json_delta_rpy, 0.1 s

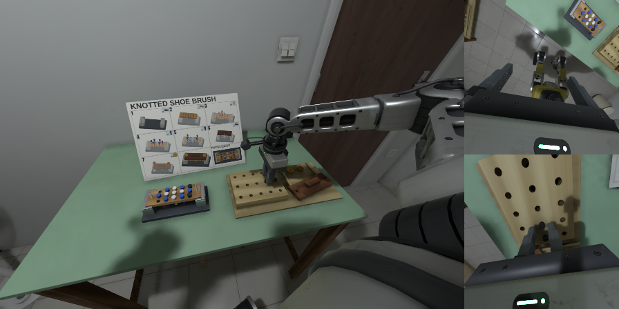R 368 -341 72, 0 0 -100, 94 -35 0, 25. L 304 156 407, 0 0 -100, 0 -100 0, 110. Base. Head -31 39. Camera 113 -44 471, 67 -40 -63, -52 -86 0

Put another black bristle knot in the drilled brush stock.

{"right": {"position": {"x": 0.0, "y": -0.1, "z": -1.2}}}
